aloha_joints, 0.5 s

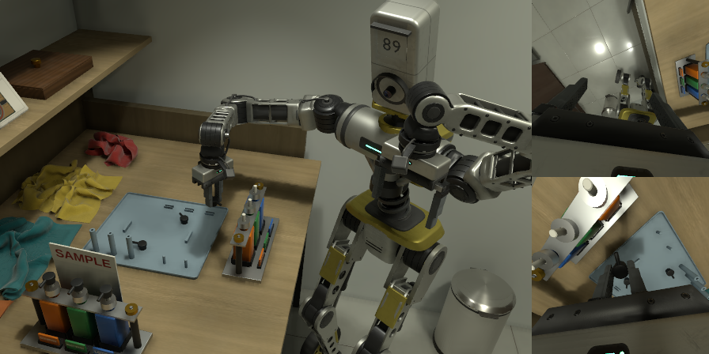R joints 69 62 -60 109 -96 103 -53, 417 -303 174, 1 -1 -100, 99 10 1, 25. L joints 155 43 -122 93 -46 105 -137, 370 236 443, 0 0 -100, 0 -100 0, 110. Torso joints 428. Base. Camera 1060 587 977, -57 -61 -55, -74 67 4
[2.699, 0.747, -2.134, 1.625, -0.795, 1.827, -2.396, 1.00, 1.211, 1.090, -1.055, 1.894, -1.677, 1.805, -0.927, 0.23, 0.428, 0.000, 0.000, 0.000]

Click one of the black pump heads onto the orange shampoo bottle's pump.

[2.700, 0.745, -2.133, 1.621, -0.793, 1.830, -2.396, 1.00, 1.494, 0.890, -1.275, 1.981, -1.522, 1.809, -1.072, 0.15, 0.427, 0.000, 0.000, 0.000]
